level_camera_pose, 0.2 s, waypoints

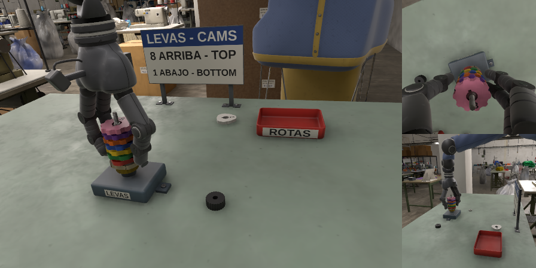R -155 230 418, 0 100 0, -78 0 63, 65, tips 0 -45 177, 15 43 178, -15 42 178. Camera 315, -4 46 89, 100 8 0
R461557354500600500422500563065t500500500i500500500m500500500

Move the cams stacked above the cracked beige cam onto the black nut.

R461558355500600500422500563065i500501500m500501500
